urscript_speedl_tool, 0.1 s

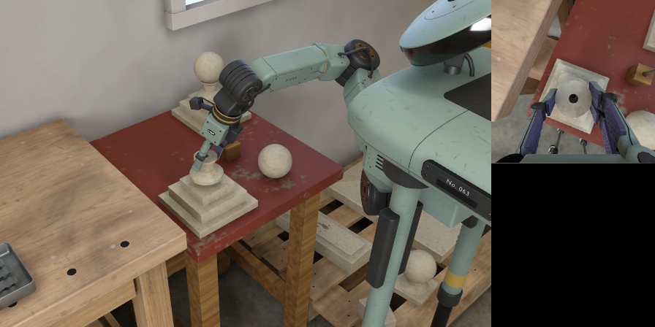R -98 745 1026, -35 92 19, 48 0 88, 53. Base. Camera 889, 0 60 80, 100 0 0

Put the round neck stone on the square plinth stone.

speedl(in_tool([-0.009, 0.000, 0.023, 0.00, 0.00, 0.00]), a=5)
rq_move(176)
set_base([0.000, 0.000, 0.00])
